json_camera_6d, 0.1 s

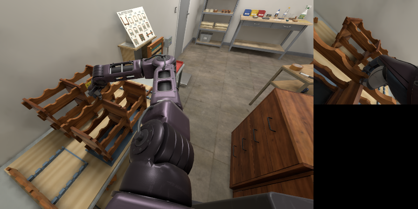R -322 -37 624, 0 63 77, -89 -35 29, 7, tips 12 30 104, 20 49 105, 6 49 105, -8 36 47, -17 32 47. Base. Head -80 47. Camera 1528, 0 -68 -73
{"arm": {"position": [-0.322, -0.037, 0.624], "rotation": [-0.452, 0.690, -0.566, -0.892, -0.348, 0.287], "gripper": 0.007, "thumb": [0.012, 0.030, 0.104], "index": [0.020, 0.049, 0.105], "middle": [0.006, 0.049, 0.105], "ring": [-0.008, 0.036, 0.047], "little": [-0.017, 0.032, 0.047]}, "base": [0.000, 0.000, 0.000], "head": [-1.398, 0.817]}

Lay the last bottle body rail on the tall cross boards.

{"arm": {"position": [-0.322, -0.037, 0.624], "rotation": [-0.452, 0.690, -0.565, -0.892, -0.348, 0.288], "gripper": 0.000, "thumb": [0.015, 0.052, 0.095], "index": [0.017, 0.039, 0.101], "middle": [0.005, 0.037, 0.099], "ring": [-0.008, 0.036, 0.047], "little": [-0.017, 0.032, 0.047]}, "base": [0.000, 0.000, -0.001], "head": [-1.397, 0.817]}
